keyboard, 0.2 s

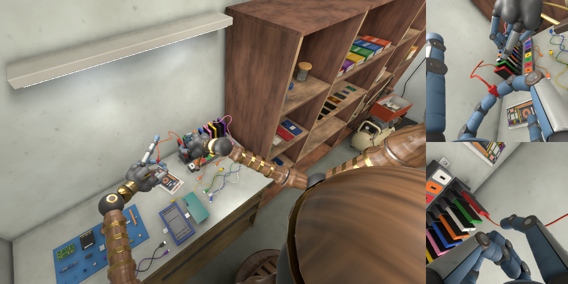R -162 776 694, -66 53 54, -34 -84 42, 0, tips 0 33 117, 22 0 179, 1 -8 151, -23 1 178. L -270 734 552, 35 31 88, 93 0 -37, 10, tips 0 14 162, 129 0 171, 0 -15 162, -116 0 177. Base. Camera 1020, -2 74 67, 100 3 0

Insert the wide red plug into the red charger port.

R> d13 r18 s28 k3 q6 j3 L> d22 f10 w17 k1 x10
